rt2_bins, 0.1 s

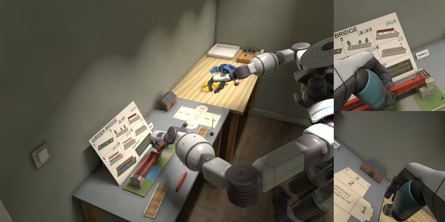R 609 -499 1023, 30 -16 -94, 94 -12 32, 14, tips 21 41 153, 30 75 154, 5 75 154. L 843 108 956, 8 -30 -95, -97 21 -14, 8, tips 22 -43 152, 30 -72 154, 6 -71 154. Camera 505 1187 1939, 22 -81 -55, -97 -25 -2

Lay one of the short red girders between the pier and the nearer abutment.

0 128 128 128 128 128 128 225 128 128 128 128 128 128 128 128 128 128 128 125 128 128 128 255 128 128 128 128 128 128 128 128 128
